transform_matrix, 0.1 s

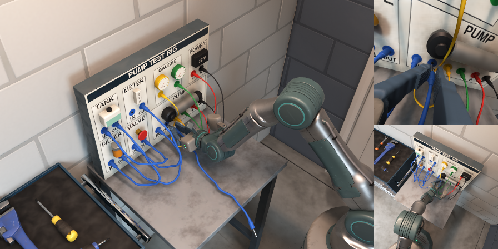R 743 126 963, 95 -3 -33, -1 -100 5, 12. Base. Camera -77 804 2057, 53 -47 -71, -67 -75 0
matrix: 0.327 -0.014 0.945 0.743 0.045 -0.999 -0.031 0.126 0.944 0.053 -0.325 0.963; gripper: 0.012
base: 0.000 0.000 0.000

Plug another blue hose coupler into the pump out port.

matrix: 0.334 -0.014 0.943 0.748 0.041 -0.999 -0.029 0.126 0.942 0.048 -0.333 0.962; gripper: 0.000
